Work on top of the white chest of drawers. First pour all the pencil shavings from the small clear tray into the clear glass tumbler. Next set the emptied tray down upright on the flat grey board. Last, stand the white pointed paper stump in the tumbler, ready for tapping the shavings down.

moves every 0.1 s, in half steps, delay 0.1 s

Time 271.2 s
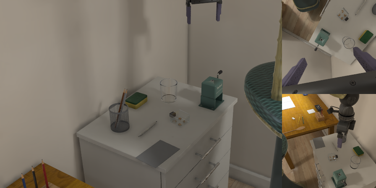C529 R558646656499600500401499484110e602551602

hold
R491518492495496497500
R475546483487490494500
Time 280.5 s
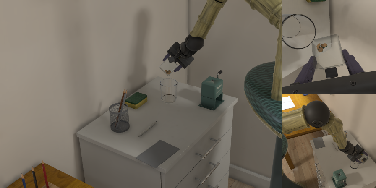C529 R525708689458568560431433527061e584600637

R499504486539500498500
R499504483539500498500
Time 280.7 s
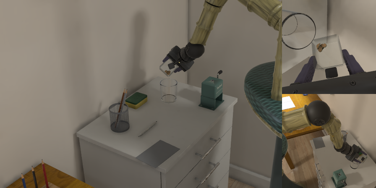C529 R525709688458559570430431517061e580602635

R499502483539500498500
R500500484539500498500
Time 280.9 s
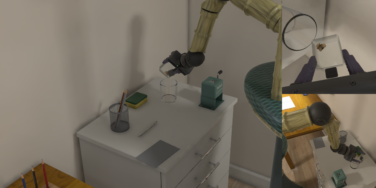C529 R524709686459548577429429507061e575606633

R499500483539500498500
R499500483539500498500
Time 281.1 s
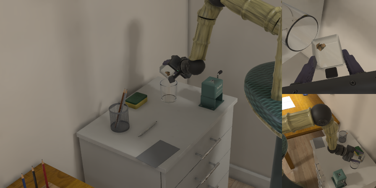C529 R524709684459537583429430496061e570611631

R497500482539500498500
R499500483539500498500
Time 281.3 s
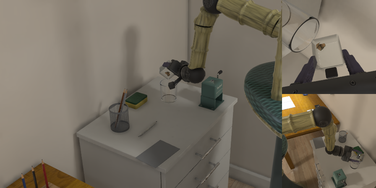C529 R524709682459525588428432486061e566617629

R500502484538500499500
R499502486535500500500
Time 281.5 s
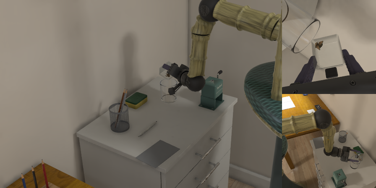C529 R524710680460513591427435477061e562623626

R499502486533500499500
R499500486529500499500
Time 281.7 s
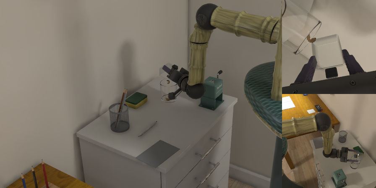C529 R524710679460501591427439469061e559630624

R498502487526500499500
R499502490524502498500
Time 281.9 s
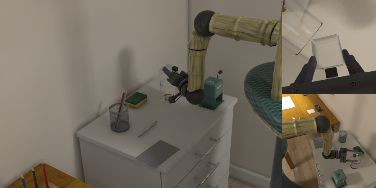C529 R524710677459492591427443462061e557636622

R501502491520502498500
R500500493517500499500
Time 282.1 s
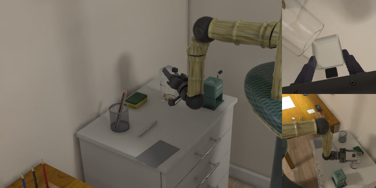C529 R524710676460484590426447458061e556641620

R500500496512498500500
hold
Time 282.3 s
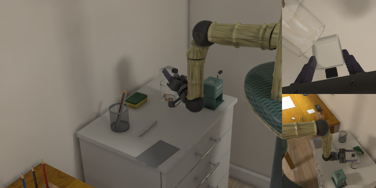C529 R524711676460479589426450455061e556645619

hold
hold
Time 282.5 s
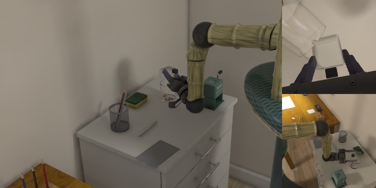C529 R524711676459478589426450454061e556646618

hold
hold
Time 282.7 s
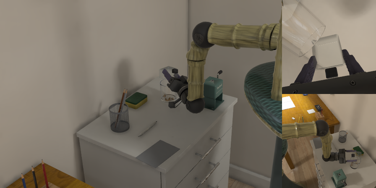C529 R524711676459478589427450454061e556646618

R499496497497500501500
R498484485488500500500
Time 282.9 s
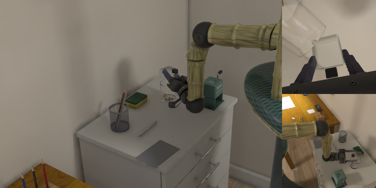C529 R524711676459478589427450454061e556646618

R495472469477500500500
R491474453469500500500
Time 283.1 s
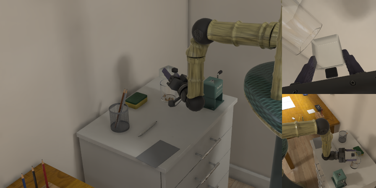C529 R523709674459484590427447457061e555642619

R491488450465500500500
R493500454462500501500
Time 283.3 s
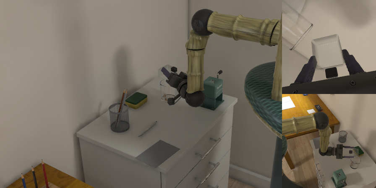C529 R522706667459495591427442464061e554633618

R493504454461500500500
R492508448461500500500
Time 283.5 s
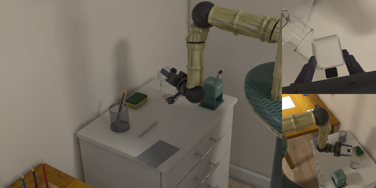C529 R521707663459508591427437473061e555626618

R491510445462500501500
R491512445462498501500
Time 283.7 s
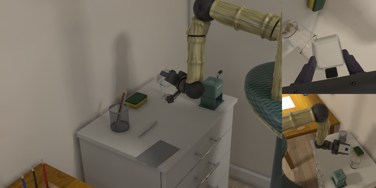C529 R520708657459522589427434482061e556620619

R489512444462498501500
R489512442463498499500
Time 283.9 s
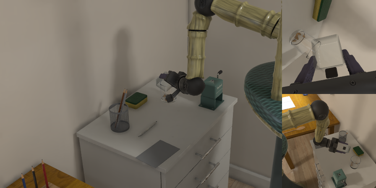C529 R519709651458534584427432491061e557615619

R489514442462498498500
R490516443461500500500
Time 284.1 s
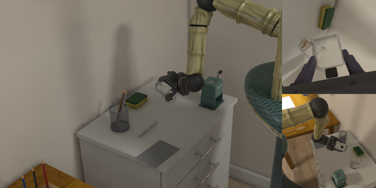C529 R518710644458546578427432500061e559611619

R492516444461500500500
R492516444462498501500
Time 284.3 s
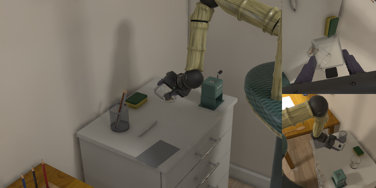C529 R517712638458557571427433511061e561608620

R490516443462498501500
R491516441461500500500
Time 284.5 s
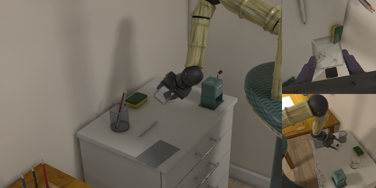C529 R516714632457566562427435520061e563605622

R490516440461500500500
R490518440462498501500
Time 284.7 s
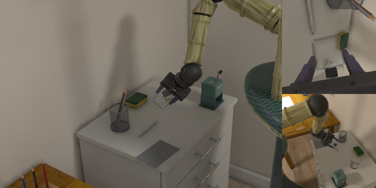C529 R515716625458575551427439529061e565604623

R491518441462498501500
R492518439461498500500
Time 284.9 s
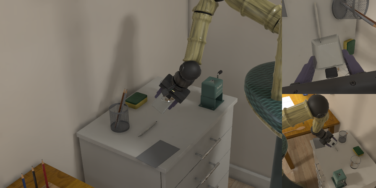C529 R514718619457581540427443537061e567604625

R491516438461498500500
R491516438462500501500
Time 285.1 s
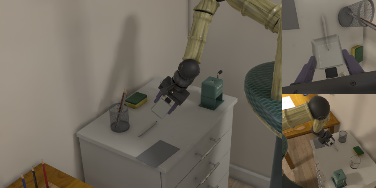C529 R513720612457586527426449545061e568604627

R490518440462500501500
R490520440461498500500
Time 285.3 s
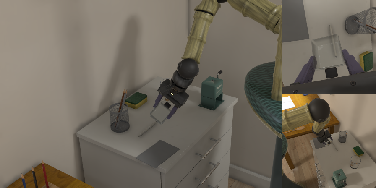C529 R512722606457589515426456552061e570606629

R491520438461498500500
R492520437462498501500
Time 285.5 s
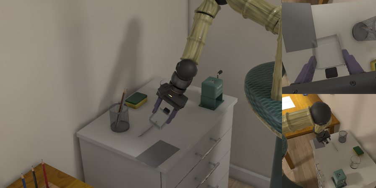C529 R511724599457590501426464557061e571609631

R491522438462498501500
R491524441462500501500
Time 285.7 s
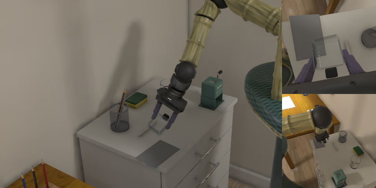C529 R510727592457589488426473561061e572613632

R492526439461500500500
R493528442462500501500
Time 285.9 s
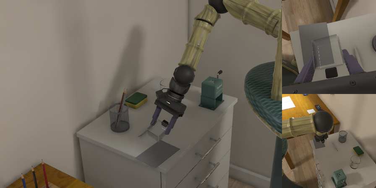C529 R508730586457587475426482564061e572618634

R492530448467498501500
R494536456472498500500
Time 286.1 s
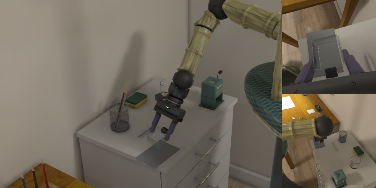C529 R508733579457582463425491566061e572624635

R497542466478500501500
R498542480487500502500
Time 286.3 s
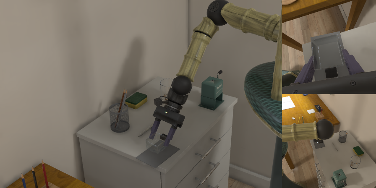C529 R507737575458579455425498566061e571630635

R499536495496500500500
R500520500
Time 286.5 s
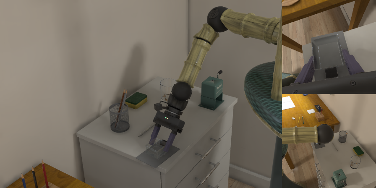C529 R507742573457576452425500566061e571637635

R501506498500500500500
hold
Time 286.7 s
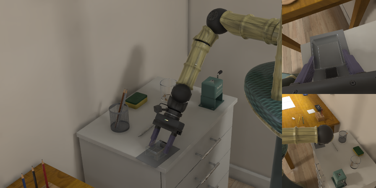C529 R506743573457576452425500566061e571639634

hold
R502504501501500498518
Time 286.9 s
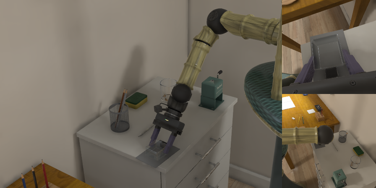C529 R506743573457576451425500566061e571639635

hold
hold
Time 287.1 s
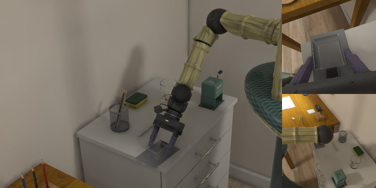C529 R507743573458577451425500566079e570639634

R501498505
R503484507
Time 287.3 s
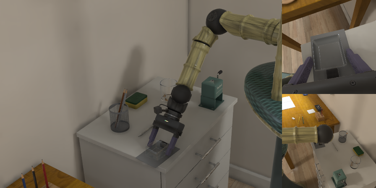C529 R507743573458577452425500566079e570639634

R505460508
R502440515505500499500
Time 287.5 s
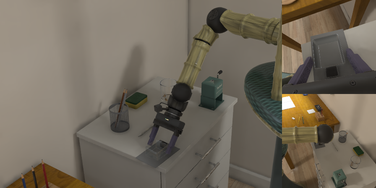C529 R507741574458577452425500566079e571638634

R493432526513500494500
R483442536521498489500
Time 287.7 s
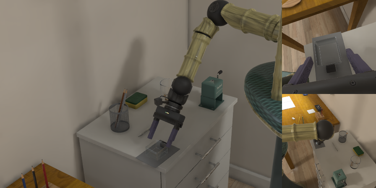C529 R507734576458578454425499566079e571631635

R475462546527496486500
R470478554531498484497
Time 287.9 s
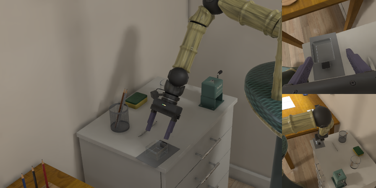C529 R505728580462584461424497565079e566617628

R469488556534498483500
R468494558535498484497
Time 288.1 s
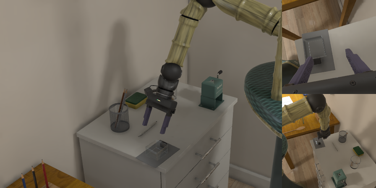C529 R502727586468590470424494564076e557606615

R469500559535498484500
R471506560534498483497
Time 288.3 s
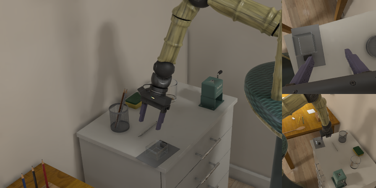C529 R498726592474595482423490563073e549601599

R472514558534498483500
R473524552530498485497
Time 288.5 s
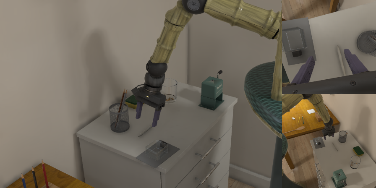C529 R495727599480598493421488561070e543601585

R479536543526498488500
R487534529520500491500
